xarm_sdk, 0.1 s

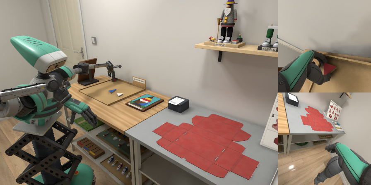R 404 -290 226, 0 0 -100, 100 0 0, 96, tips 15 -12 123, 21 106 124, 4 106 125, -13 107 122, -28 104 102. L 297 895 27, -3 0 -100, 11 -99 -1, 37, tips 15 -20 125, 24 -73 126, 6 -72 125, -10 -40 66, -21 -39 59. Base. Camera 752 -1092 725, -8 92 -39, 100 8 -3
right.set_servo_cartesian([403.7, -289.8, 225.6, -180.0, 0.0, 90.0])
right.set_gripper_position(850)
right.move_thumb(14.9, -12.0, 123.1)
right.move_index(21.1, 105.6, 124.2)
right.move_middle(3.9, 106.3, 125.3)
right.move_ring(-12.6, 106.7, 121.6)
right.move_little(-28.2, 104.4, 102.2)
left.set_servo_cartesian([297.0, 895.0, 27.4, -179.6, 1.5, 6.5])
left.set_gripper_position(329)
left.move_thumb(15.0, -20.2, 124.5)
left.move_index(24.0, -73.0, 125.7)
left.move_middle(6.5, -71.9, 125.5)
left.move_ring(-10.3, -40.0, 65.8)
left.move_little(-21.0, -38.7, 59.4)
base.move(0.0, 0.0, 0.0)

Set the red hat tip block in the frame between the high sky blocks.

right.set_servo_cartesian([403.7, -289.7, 225.6, -180.0, 0.0, 90.0])
left.set_servo_cartesian([297.0, 895.0, 27.2, -179.6, 1.5, 6.5])
left.set_gripper_position(178)
left.move_thumb(16.0, -30.2, 122.5)
left.move_index(23.0, -67.0, 124.7)
left.move_middle(6.5, -68.9, 124.5)
left.move_ring(-10.3, -40.0, 63.0)
left.move_little(-20.0, -38.7, 56.4)
base.move(-0.1, 0.1, 0.0)
